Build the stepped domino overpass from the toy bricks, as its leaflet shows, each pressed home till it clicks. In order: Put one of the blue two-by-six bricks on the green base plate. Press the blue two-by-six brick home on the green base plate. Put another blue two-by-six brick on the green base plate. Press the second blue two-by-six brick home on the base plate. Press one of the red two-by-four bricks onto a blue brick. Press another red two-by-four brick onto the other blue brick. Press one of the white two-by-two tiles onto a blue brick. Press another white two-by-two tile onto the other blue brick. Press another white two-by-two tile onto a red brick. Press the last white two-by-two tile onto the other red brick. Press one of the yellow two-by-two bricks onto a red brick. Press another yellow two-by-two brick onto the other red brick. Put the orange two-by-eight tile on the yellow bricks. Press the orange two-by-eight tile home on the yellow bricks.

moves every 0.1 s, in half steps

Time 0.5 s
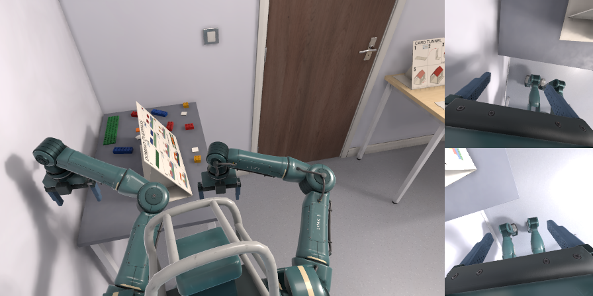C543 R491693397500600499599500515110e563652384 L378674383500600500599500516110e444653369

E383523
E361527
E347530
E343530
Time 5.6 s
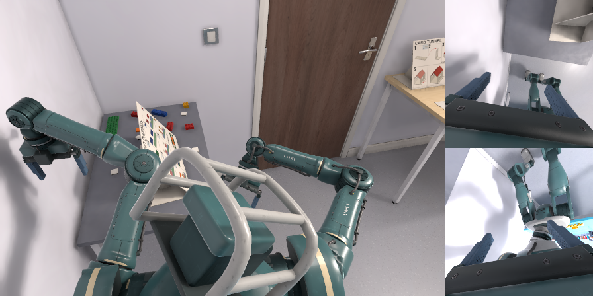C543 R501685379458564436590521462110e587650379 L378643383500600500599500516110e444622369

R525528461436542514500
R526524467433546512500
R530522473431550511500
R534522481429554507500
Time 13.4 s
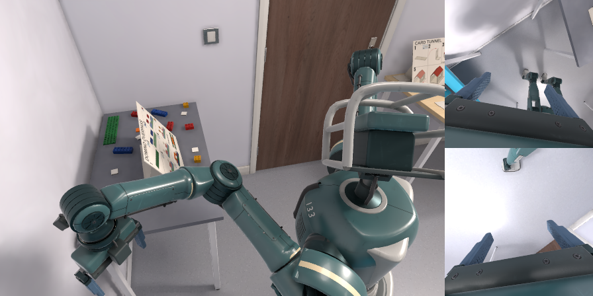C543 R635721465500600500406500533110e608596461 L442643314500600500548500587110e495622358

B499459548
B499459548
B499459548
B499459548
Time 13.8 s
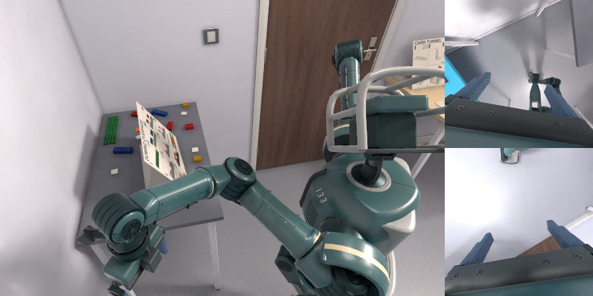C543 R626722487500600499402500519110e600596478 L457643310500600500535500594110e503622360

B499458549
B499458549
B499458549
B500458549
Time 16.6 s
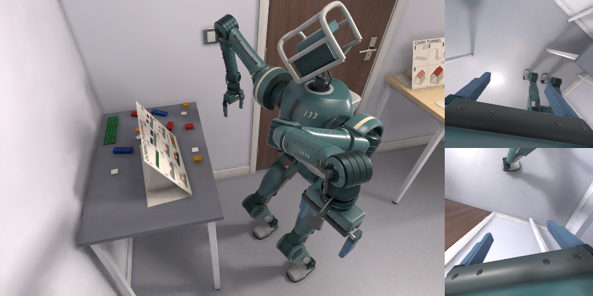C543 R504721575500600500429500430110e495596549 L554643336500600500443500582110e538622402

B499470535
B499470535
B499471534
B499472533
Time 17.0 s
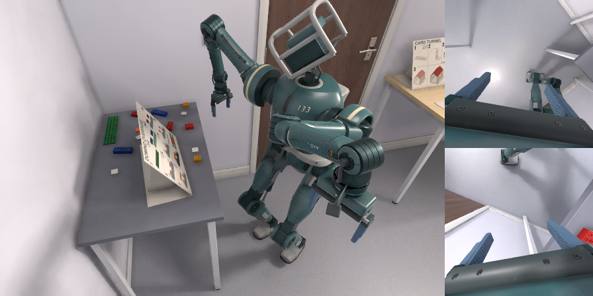C543 R486721577500600500437500423110e481596550 L562643344500600500434500575110e539622408

B499473531
B499474530
B499475529
B499477528
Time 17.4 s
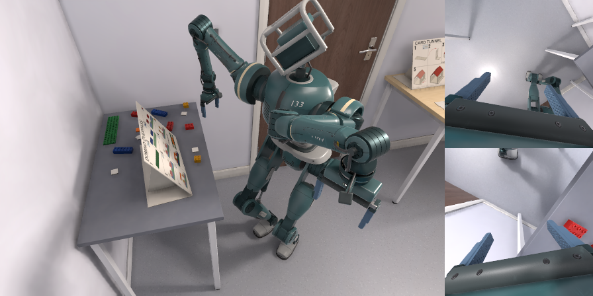C543 R471721577500600500444500417110e469596549 L568643352500600500428500569110e539622414

B499478527
B499478525
B499479524
B500480523
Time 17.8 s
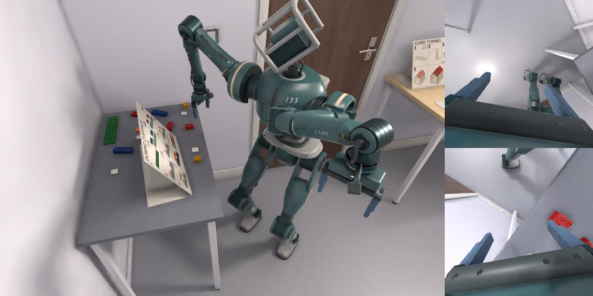C543 R459721575500600500450500413110e458596548 L573643359500600500423500563110e539622418

B500482522
B499483520
B499484518
B499485517
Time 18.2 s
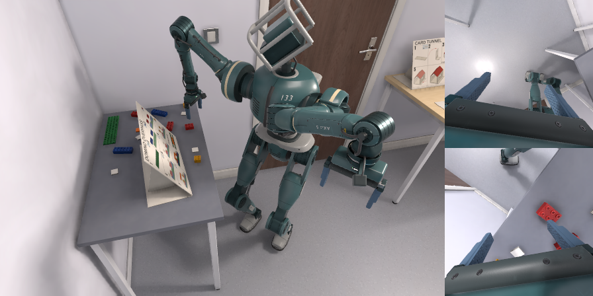C543 R449721574500600500456500410110e450596546 L576643365500600500419500558110e539622422

B499487516
B499488515
B500489513
B500490511
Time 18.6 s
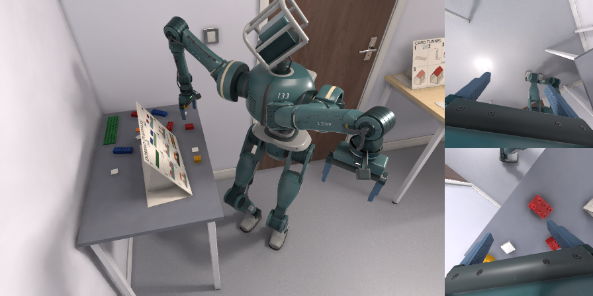C543 R442721572500600500460500408110e444596545 L578643369500600500416500555110e539622424

B500491510
B499493509
B499494507
B500495506
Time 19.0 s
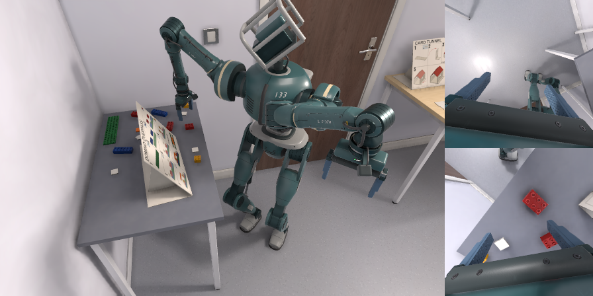C543 R438721571500600500462500407110e441596544 L579643372500600500415500553110e538622426

B500496504
B500498503
hold
hold
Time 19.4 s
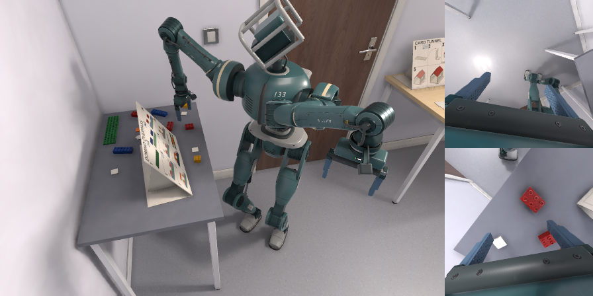C543 R436721570500600500463500407110e439596543 L580643373500600500414500552110e538622426

hold
hold
hold
R489500506500500500460
R472500513500500500460
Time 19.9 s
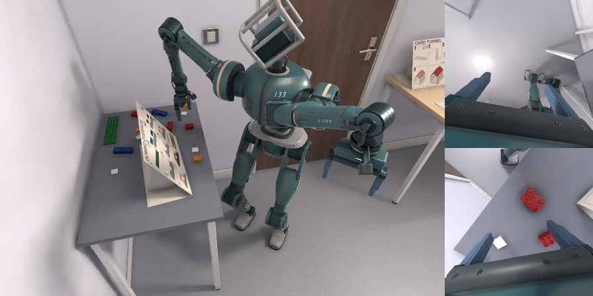C543 R436721571500600500463500407105e439597543 L580643373500600500414500552110e538622426

R446498526500500500460
R423498537500498500460
R406498544500498500462e464546478
R401500547e463550488
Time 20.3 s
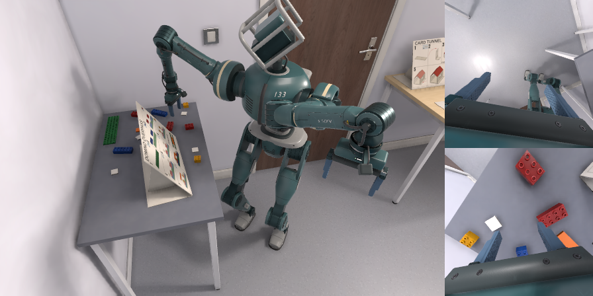C543 R420721578501600500464500407069e433604537 L580643373500600500414500552110e538622426

R401500547e468552501
R406502544e472550515
R421506538e477546518
R436508531500498502500e483538519
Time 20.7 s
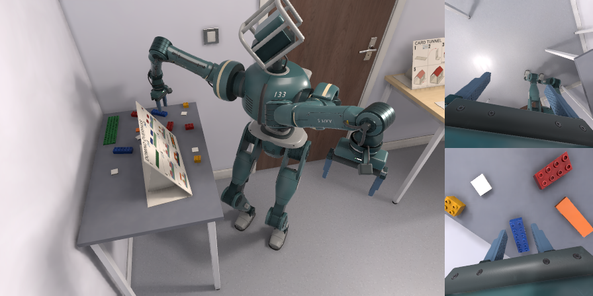C543 R400721587501600500464500407049e426615539 L580643373500600500414500552110e538622426

R457510520
R475508510
R491506506
hold
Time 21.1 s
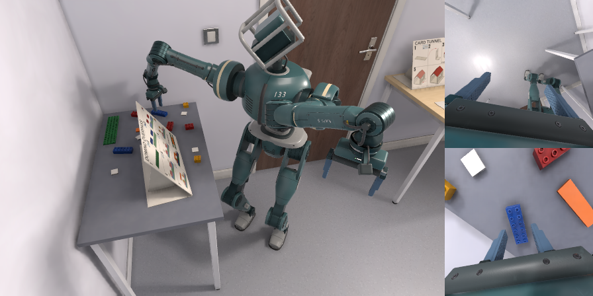C543 R394723590501600500465500406049e425620542 L580643373500600500414500552110e538622426

hold
hold
R498510502
R497522505502500500500
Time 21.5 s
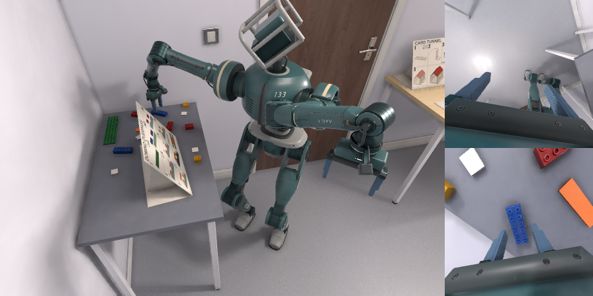C543 R394725591500600500465500406049e424620543 L580643373500600500414500552110e538622426

R499532504
R498534502
R500528500
R500518500
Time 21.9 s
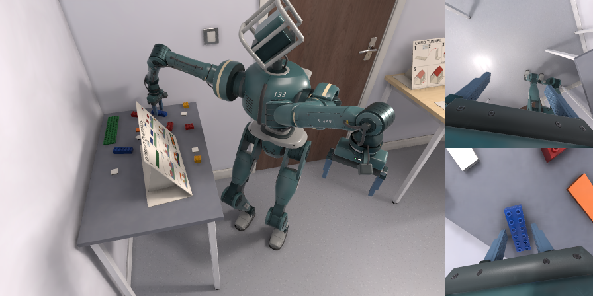C543 R394731591501600501465501406049e423624545 L580643373500600500414500552110e538622426

hold
R500502500
R500500500500500500460
R500500500500500500460
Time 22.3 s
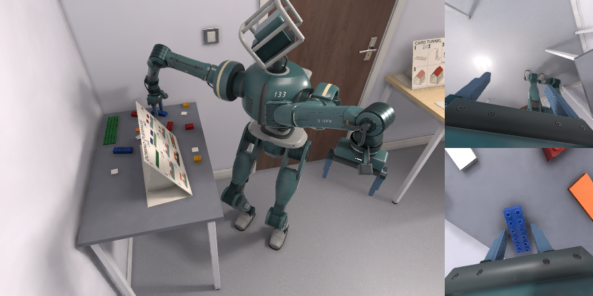C543 R394732591501600501465501406043e423624546 L580643373500600500414500552110e538622426

R500500500500500500460
R500500500500500500462
hold
hold
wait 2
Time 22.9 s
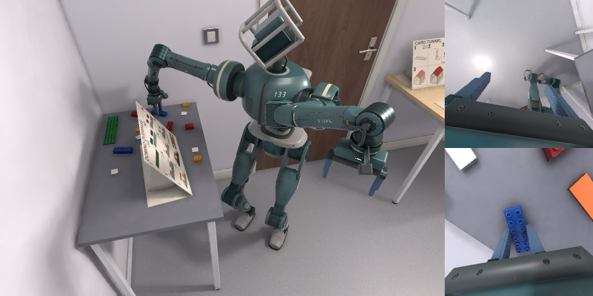C543 R394732591501600501465501406031e423624546 L580643373500600500414500552110e538622426

R500486500
R496470499500504500500
R487450494500514500500e503480469
R478438490500520500500e503480461
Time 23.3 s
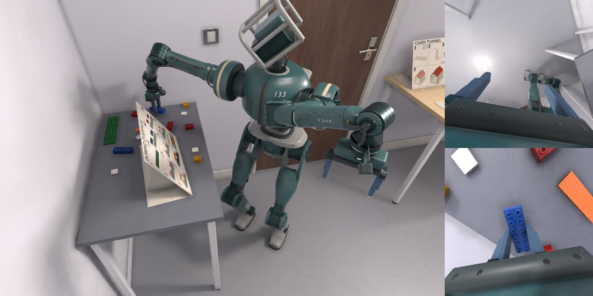C543 R392724590500600501459501409031e424622542 L580643373500600500414500552110e538622426

R478448490500520500500
R481468493500518500500
R489486498500510500500
hold
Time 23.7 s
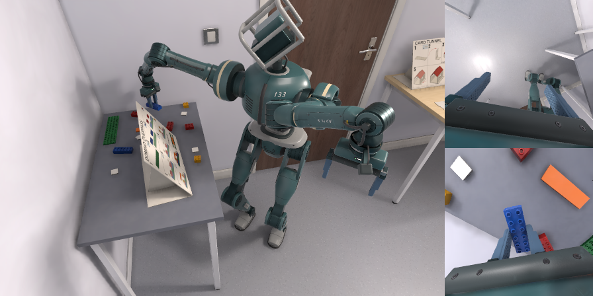C543 R389718589500600501450501414031e424620538 L580643373500600500414500552110e538622426

R500500500
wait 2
B499496506
B496490517
B494482529
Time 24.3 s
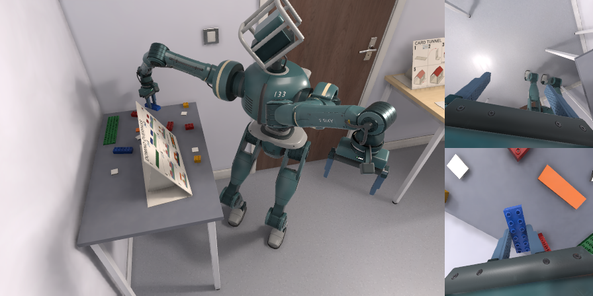C543 R386718587500600501452501412031e422620537 L582643375500600500413500550110e539622428

B492476539
B490471547
B489468552
R500500500 B489466554
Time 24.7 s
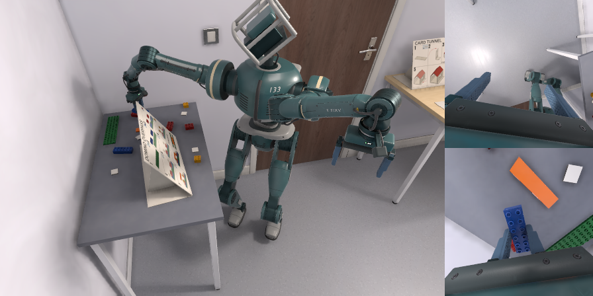C543 R369718574500600501464501407031e412620529 L592643389500600500407500538110e543622436

B490466555
B490468552
B491472546
B492477538
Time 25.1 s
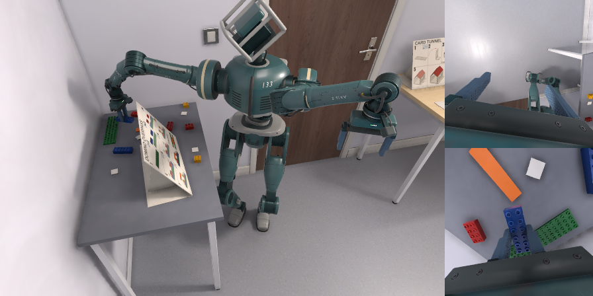C543 R352718555500600501479501402031e402620518 L601643408500600500403500523110e545622446

B495484528
B497491516
hold
hold
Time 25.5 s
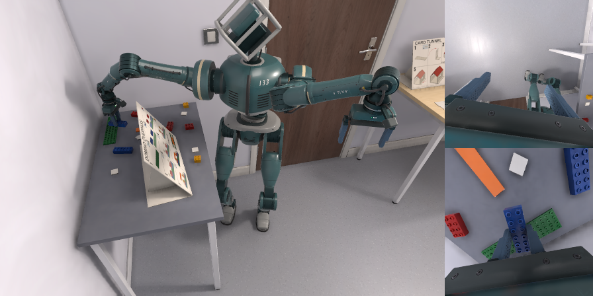C543 R347718548500600501484501401031e399620513 L603643415500600500401500517110e546622450

hold
hold
hold
R500484502500502500500
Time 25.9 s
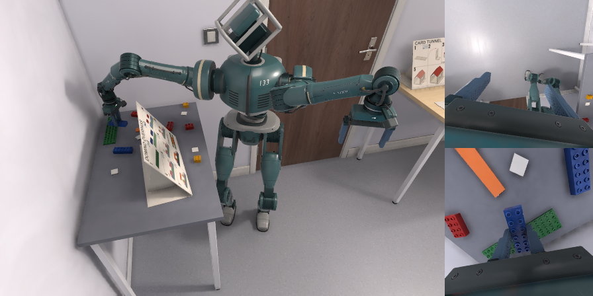C543 R348718548500600501484501401031e399620513 L604643415500600500402500517110e546622450

R497464505500506500500
R486442518500524500500
R473432535500546500500
R459448551500566500500
